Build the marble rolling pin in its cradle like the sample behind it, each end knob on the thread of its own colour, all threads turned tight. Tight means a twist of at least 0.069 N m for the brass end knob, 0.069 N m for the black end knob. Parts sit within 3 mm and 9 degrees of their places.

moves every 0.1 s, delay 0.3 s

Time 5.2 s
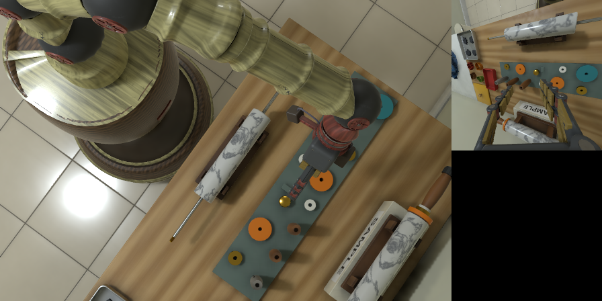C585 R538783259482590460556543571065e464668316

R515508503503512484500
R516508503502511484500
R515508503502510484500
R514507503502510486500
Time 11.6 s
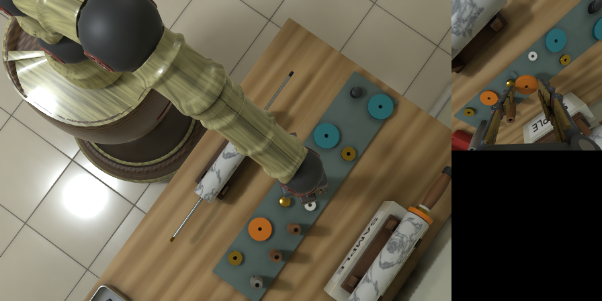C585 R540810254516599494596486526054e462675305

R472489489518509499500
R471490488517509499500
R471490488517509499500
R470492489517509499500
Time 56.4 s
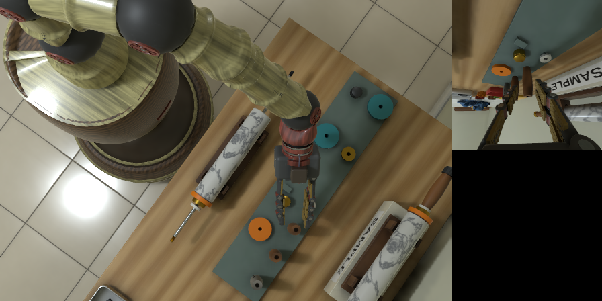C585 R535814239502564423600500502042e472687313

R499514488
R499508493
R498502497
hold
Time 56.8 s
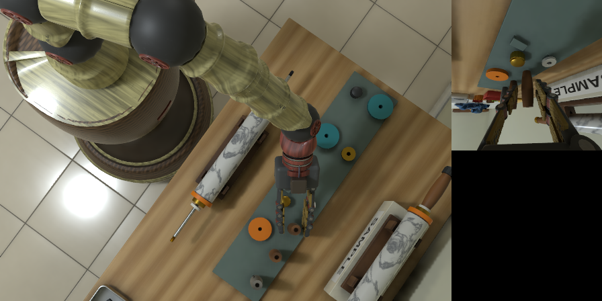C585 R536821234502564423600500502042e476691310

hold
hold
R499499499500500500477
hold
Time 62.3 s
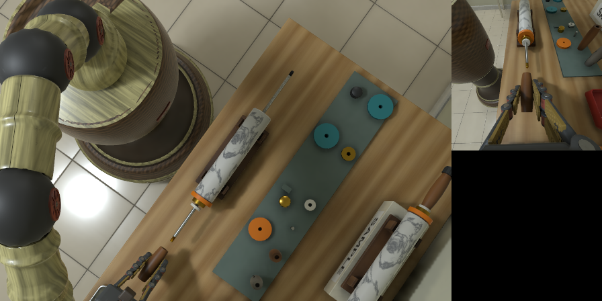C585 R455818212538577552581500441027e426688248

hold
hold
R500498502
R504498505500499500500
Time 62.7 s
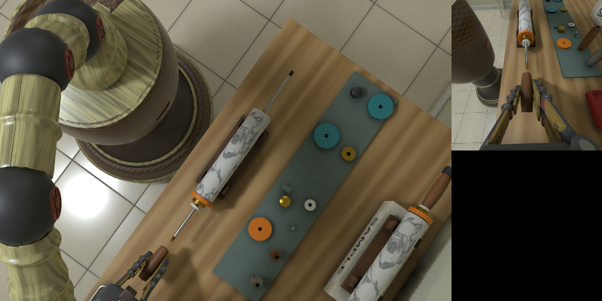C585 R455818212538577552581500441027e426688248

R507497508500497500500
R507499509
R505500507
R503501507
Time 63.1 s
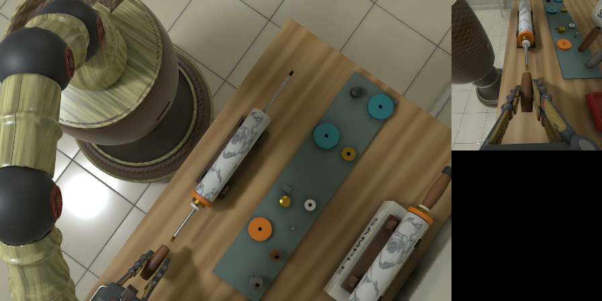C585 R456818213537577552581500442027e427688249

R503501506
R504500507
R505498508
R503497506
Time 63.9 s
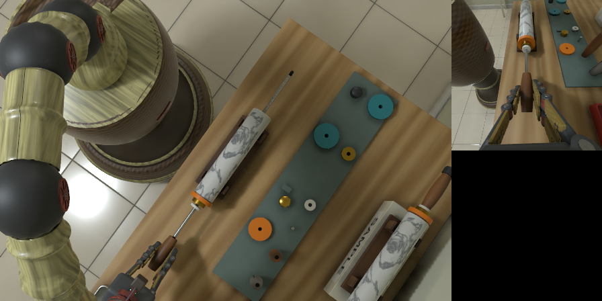C585 R460819218536577553582500443027e429686251

R502498506
R506498511
R512498518
R516498524
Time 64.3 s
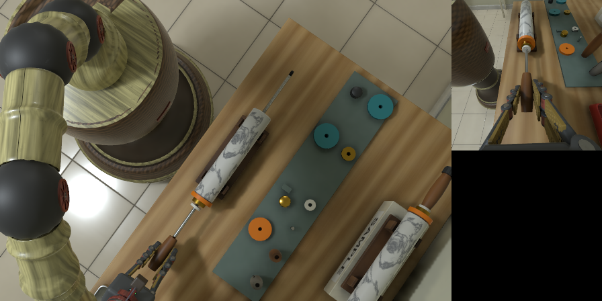C585 R460819218536577553582500443027e429687251

R519498528
R520498530
R516497526
R512497519
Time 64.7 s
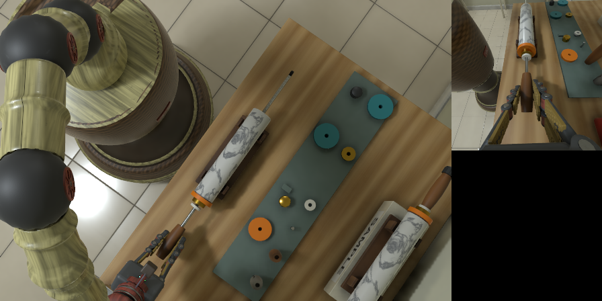C585 R466819226536577553582500443027e432684254

R507497512
R504498507500500500519
hold
hold
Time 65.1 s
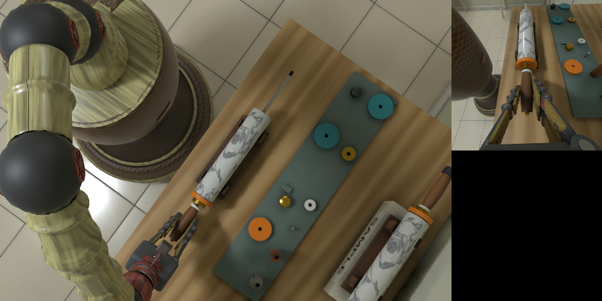C585 R473819235536577552582500443027e436681259

hold
hold
R500498502
hold
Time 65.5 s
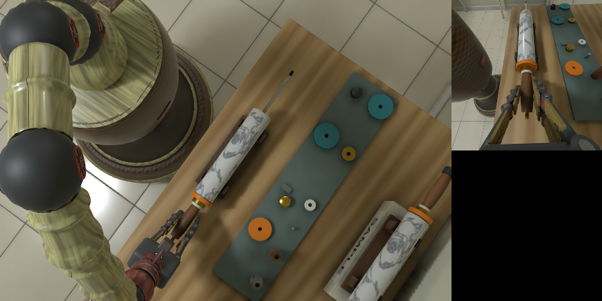C585 R473819236536577552582500443028e437680260

hold
hold
hold
hold
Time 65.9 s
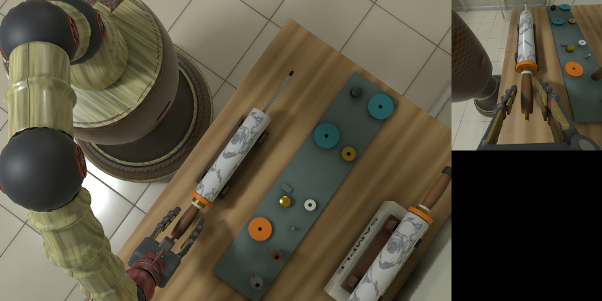C585 R473819236536577553582500443046e437680260

hold
R499499501
hold
hold
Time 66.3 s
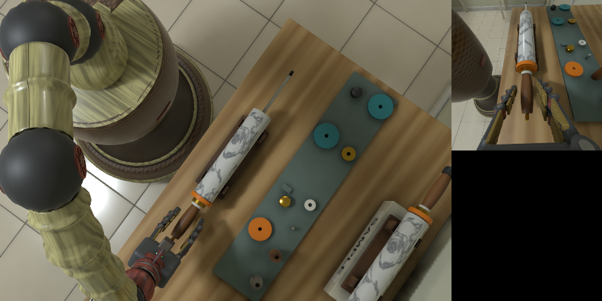C585 R473819236536577553582500443046e437680260

hold
hold
hold
hold
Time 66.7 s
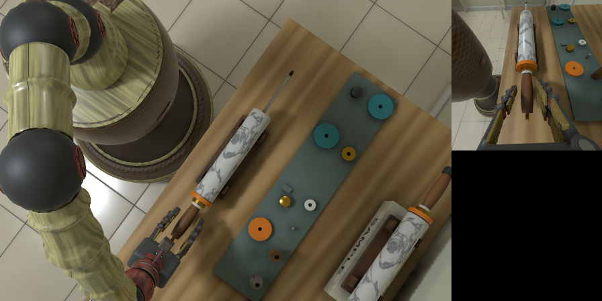C585 R473819236536577553582500443046e437680260

hold
hold
hold
hold
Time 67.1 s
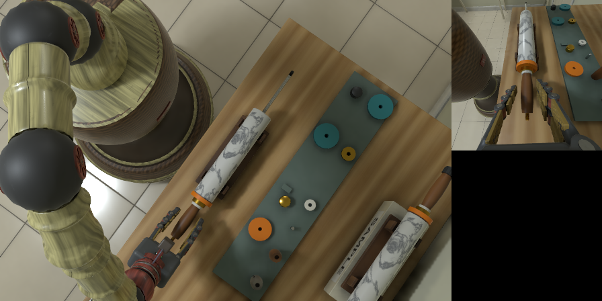C585 R473819236536577553582500443046e437680260

hold
hold
hold
hold
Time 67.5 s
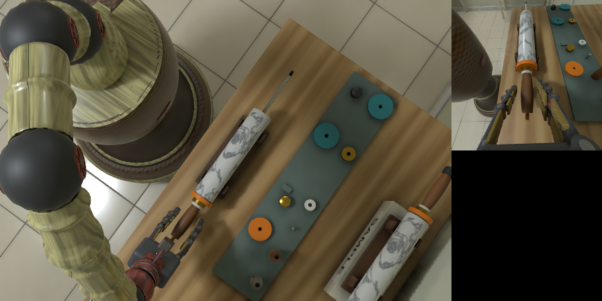C585 R473819236536577553582500443046e437680260

hold
hold
hold
hold
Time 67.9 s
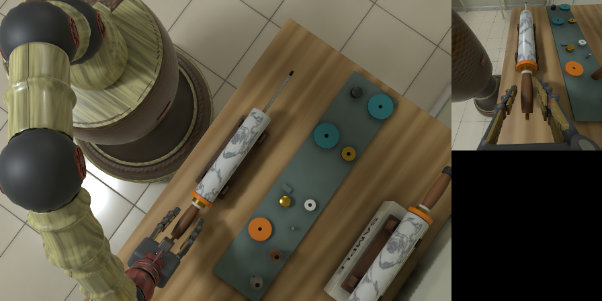C585 R473819236536577553582500443046e437680260

hold
hold
hold
hold
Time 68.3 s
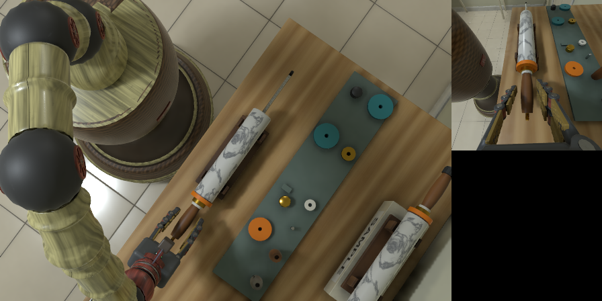C585 R473819236536577553582500443046e437680260

hold
hold
hold
hold
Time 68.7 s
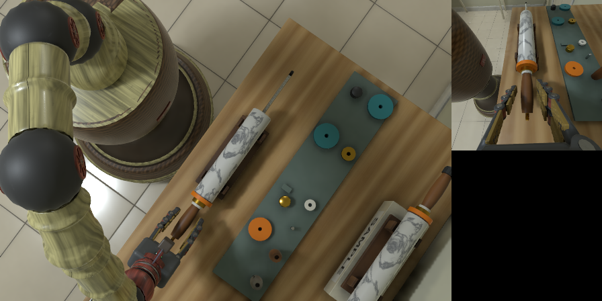C585 R473819236536577553582500443046e437680260

hold
hold
hold
hold
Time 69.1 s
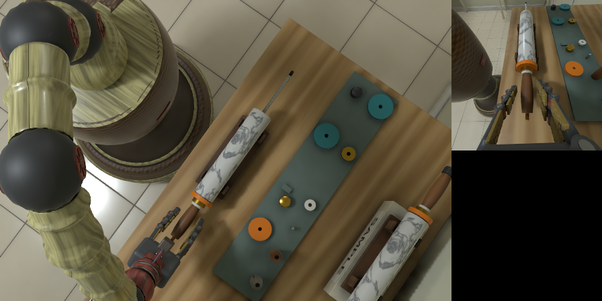C585 R473819236536577553582500443046e437680260

hold
hold
hold
hold
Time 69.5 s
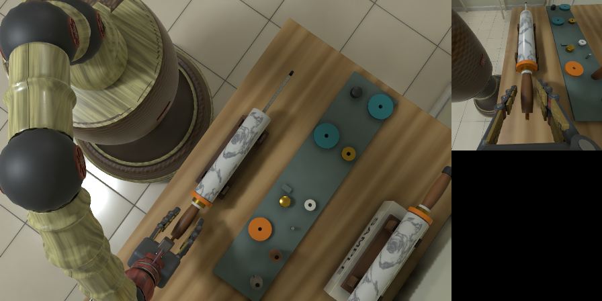C585 R473819236536577553582500443046e437680260

hold
hold
hold
hold
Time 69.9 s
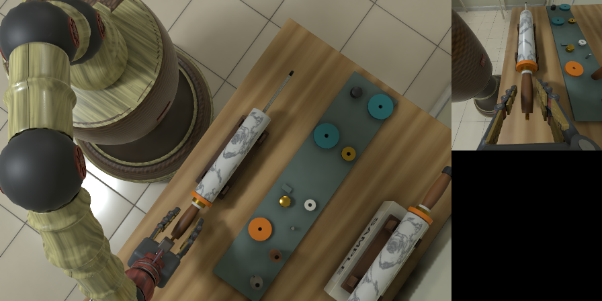C585 R473819236536577553582500443046e437680260

hold
R498493499500500500490
R497486497
R496476494
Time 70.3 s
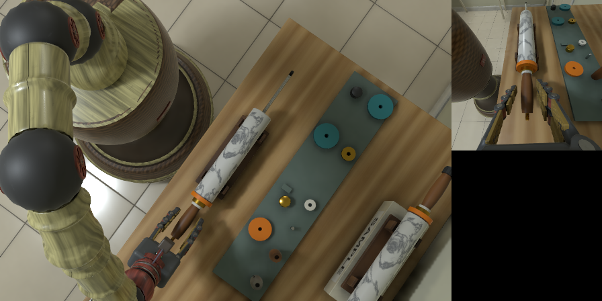C585 R473819236536577553582500443046e437680260

R497470493498499500500
R506472496495497502500
R518480502492496504500
R531489508488495505500
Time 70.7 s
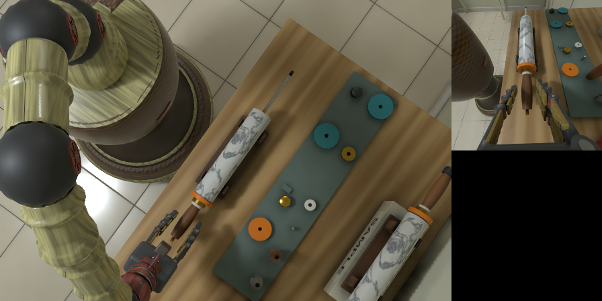C585 R472812234536577552582500443043e435678262

R538495512485494506500
R540497514484493506500
R540497514484493506500
R539497513484494506500
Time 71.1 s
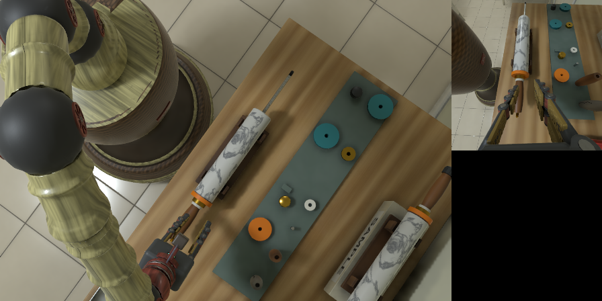C585 R481806235528586543586498449036e439670271

R539498513484494506500
R540498514484494506500
R540498515484493506500
R540498514484493506500
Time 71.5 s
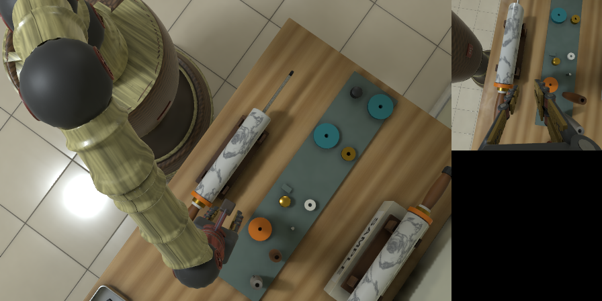C585 R498805240515596523591496458036e449664285

R539499514484494506500
R538501513485494506500
R536503512486494505500
R528509509489495504500
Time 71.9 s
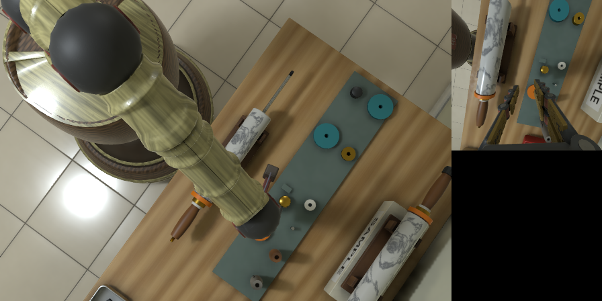C585 R516805245503600501595497469036e458663295

R519516505492497502500
R508523499496498501500
R500526496498499500500
R497521496
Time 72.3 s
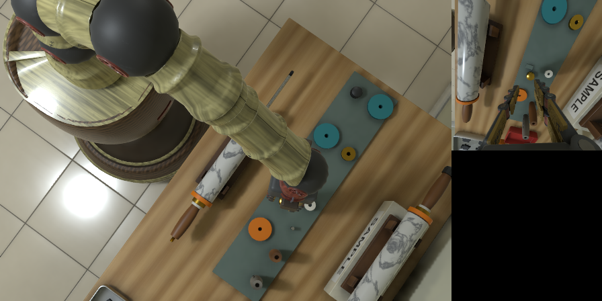C585 R530809249495598482597500477036e468666301

R498512498
R498504499
hold
R499499500
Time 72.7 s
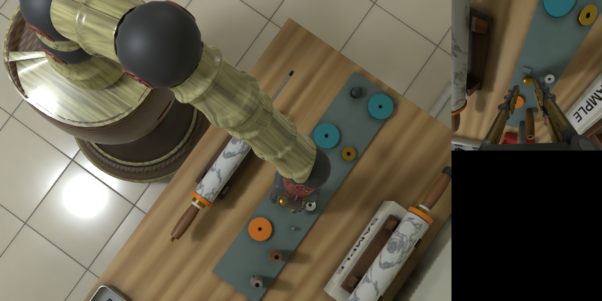C585 R531819248495598480597500478036e475671298

hold
hold
hold
R498498499
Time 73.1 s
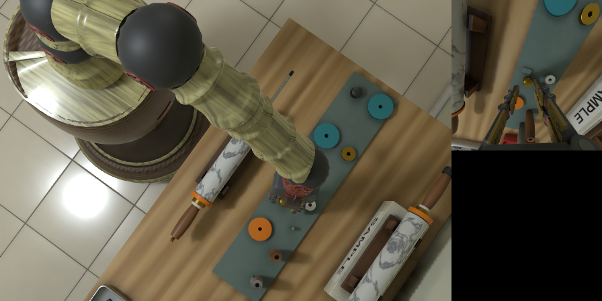C585 R531820248495598479597500478036e476672298

R497498498
hold
hold
hold
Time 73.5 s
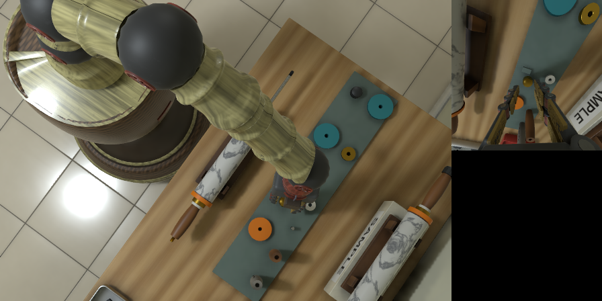C585 R531820248495598479597500478036e476672298

hold
hold
hold
hold
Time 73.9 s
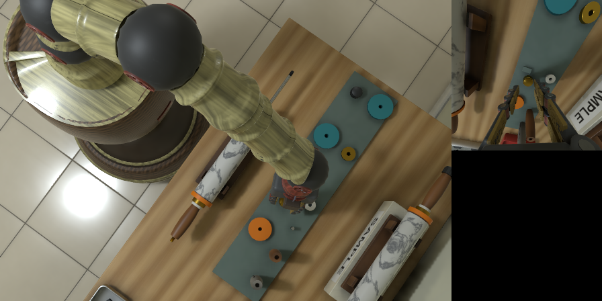C585 R531820248495598479597500478036e476672298

R500504501
R501510502
R501515501
R500516500
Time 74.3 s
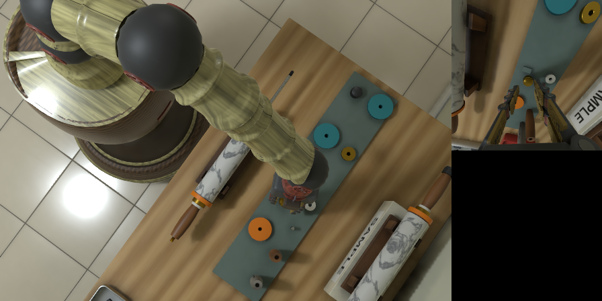C585 R531820248495598479597500478036e476672298

R499513500
R498507500
R498502500
hold
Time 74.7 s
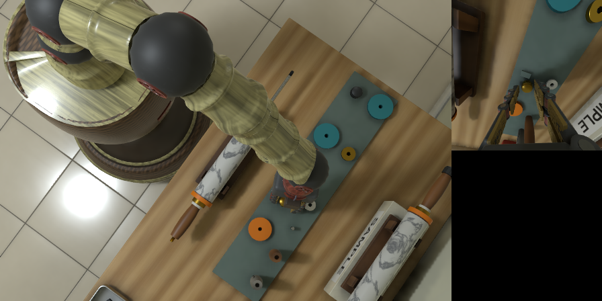C585 R532826248495598480597500478036e479676296

hold
hold
R499500500500500500482
hold
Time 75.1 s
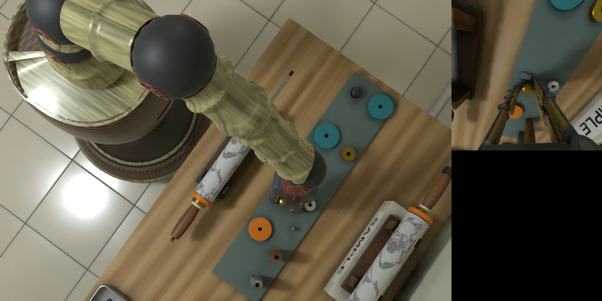C585 R532828248496598479597500478036e480677296

R498500500
hold
hold
hold
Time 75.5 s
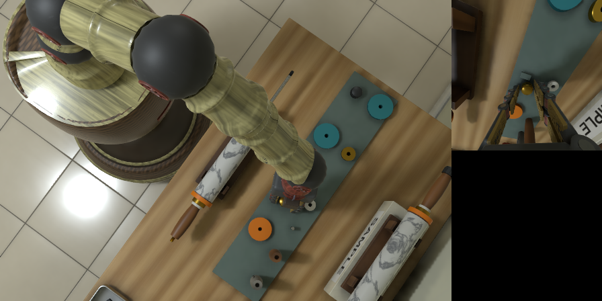C585 R532828248496598479597499478036e480677296

R497500500
hold
hold
hold
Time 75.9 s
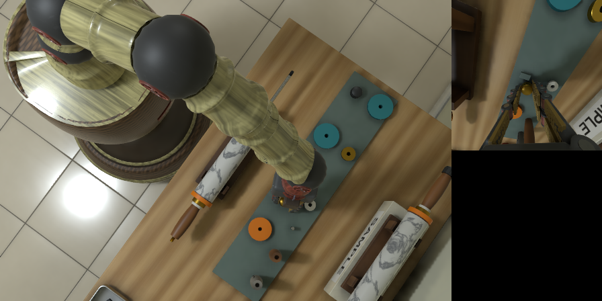C585 R532828248496598479597499477026e480677296

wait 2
R497494500
R496487500
R497476498501500500500
R494471497503501499500
R487474491507502497500
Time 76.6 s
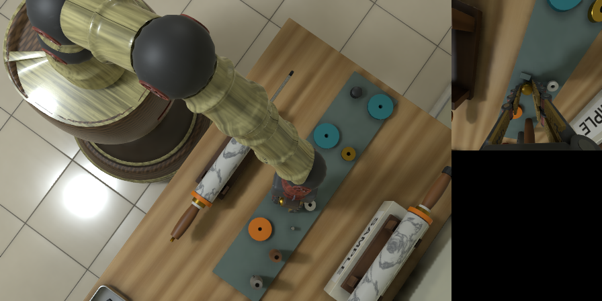C585 R532827248496598480597500477026e479677296

R478481484512503495500
R471488478515503494500
R468491476517503493500
R467493476517504493500
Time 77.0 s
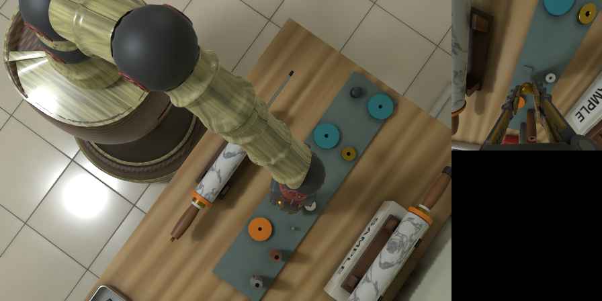C585 R529817247497599484597499476026e473671296

R468492476517504493500
R468493477517504493500
R468494478517504492500
R468494478516504492500
